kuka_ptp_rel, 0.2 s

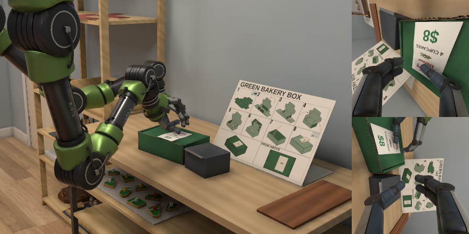R joints -20 8 123 -5 -107 9, 602 -69 193, 89 13 -43, 42 6 90, 20, tips 0 -19 145, 12 17 147, -12 18 146. L joints -7 36 73 5 -99 -72, 709 38 111, 22 -71 -67, -3 68 -73, 35, tips 0 30 146, 12 -22 146, -12 -23 147. Torso joints 581. Base. Camera -336 -1170 614, 62 73 -28, 77 -64 1

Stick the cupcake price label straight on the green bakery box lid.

R: PTP_REL {A1 0.16, A2 -0.01, A3 0.00, A4 0.08, A5 0.10, A6 -0.15}
R: GRIP(19.9)
L: PTP_REL {A1 0.02, A2 0.22, A3 0.49, A4 0.00, A5 -0.73, A6 0.05}
L: GRIP(36.9)
L: SET_thumb({thumb_x 0.0, thumb_y -3.3, thumb_z -0.5})
